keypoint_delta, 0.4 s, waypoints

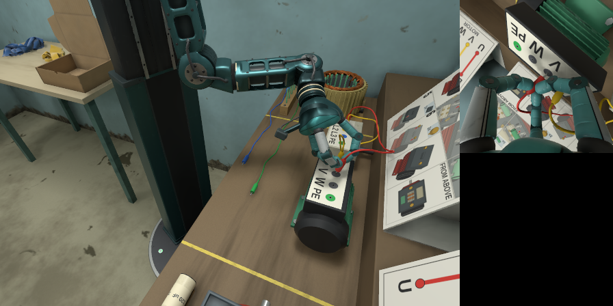R 229 410 423, 40 71 -58, 53 34 78, 7, tips 0 -14 137, 6 4 132, -12 7 137. Base. Camera 1355, -3 65 76, 100 5 0

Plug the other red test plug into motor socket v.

R504495494491523525483516515t500505497i500500501m507496495 B500500500
